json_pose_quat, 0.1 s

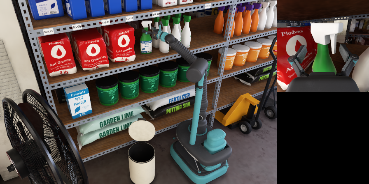R 479 324 1343, 89 42 19, 42 -91 0, 96. Camera -1162 1204 1917, 76 -36 -54, -45 -89 -3
{"arm": {"position": [0.479, 0.324, 1.343], "rotation": [0.165, -0.623, -0.140, -0.752], "gripper": 0.096}}

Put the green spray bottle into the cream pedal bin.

{"arm": {"position": [0.479, 0.324, 1.344], "gripper": 0.057}}
